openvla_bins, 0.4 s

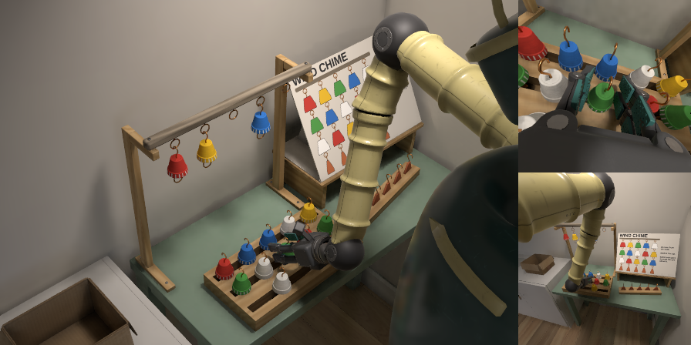R 65 188 1803, -56 4 83, 74 -44 52, 45. Camera 1403, 1 -75 -66

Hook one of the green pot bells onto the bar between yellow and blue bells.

126 111 116 128 128 128 81
